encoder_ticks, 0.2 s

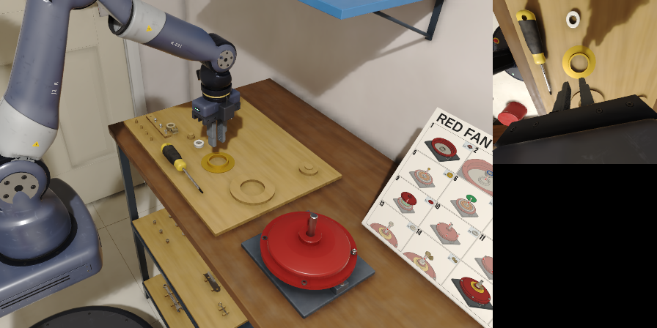R joints -1 33 88 0 59 -99, 506 8 103, 0 0 -100, 99 17 0, 19. Torso joints 498. Base. Camera 52 -738 715, 46 63 -62, 82 -57 3
2037,2422,3050,2048,2720,922,19,498,0,0,2048

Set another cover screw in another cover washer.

1949,2424,3062,2054,2709,1063,19,498,0,0,2048
